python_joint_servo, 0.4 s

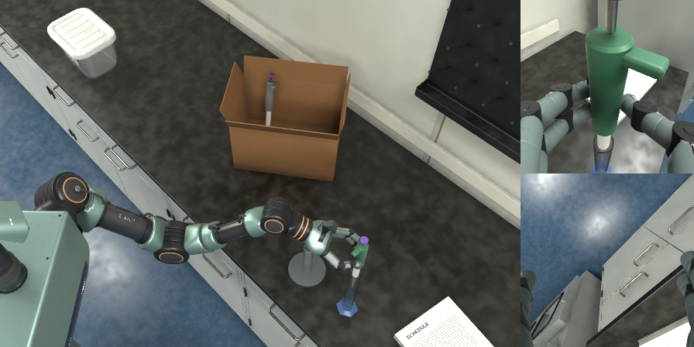R joints 57 0 58 0 -116 -90, 658 -237 263, 0 0 -100, 0 100 0, 126, tips 0 -75 146, 12 74 147, -12 74 147. L joints 38 1 85 17 -60 76, 782 190 351, 87 -24 -43, -26 -97 0, 22, tips 0 19 145, 12 -20 147, -12 -20 146. Torso joints 787. Camera 606 -417 1594, -5 57 -82, 100 4 -4
right.servo_j([1.003, -0.001, 1.020, -0.002, -2.021, -1.571])
right.gripper.move(0.126)
right.move_thumb(0.000, -0.075, 0.146)
right.move_index(0.012, 0.074, 0.147)
right.move_middle(-0.012, 0.074, 0.147)
left.servo_j([0.672, 0.020, 1.484, 0.298, -1.052, 1.318])
left.gripper.move(0.022)
left.move_thumb(0.000, 0.019, 0.145)
left.move_index(0.012, -0.020, 0.147)
left.move_middle(-0.012, -0.020, 0.146)
torso.move(0.787)

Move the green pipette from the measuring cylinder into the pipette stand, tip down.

right.servo_j([1.002, -0.001, 1.022, -0.002, -2.022, -1.571])
left.servo_j([0.853, 0.023, 1.522, 0.275, -1.264, 1.382])
left.gripper.move(0.007)
left.move_thumb(0.000, 0.009, 0.142)
left.move_index(0.012, -0.012, 0.145)
left.move_middle(-0.012, -0.011, 0.144)
